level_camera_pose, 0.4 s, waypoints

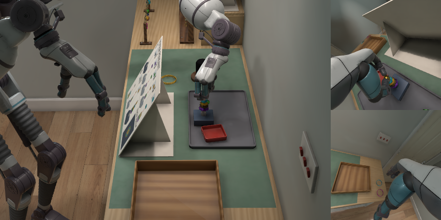R -232 730 1132, 0 100 0, 85 0 -52, 119, tips 21 -14 152, 30 130 154, 6 130 155. L 127 1035 1605, 1 100 3, 50 -3 87, 1, tips 24 -42 133, 28 -72 135, 9 -54 86. Base. Camera 1150, -1 56 83, 100 2 0
R442683533500600500585500448119t500500500i500500500m500500500 L532759651501600503550497587001t500500500i500500500m500500500 B500500500

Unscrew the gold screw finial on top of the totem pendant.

L532759652500600500490500599000t501497499i500502499
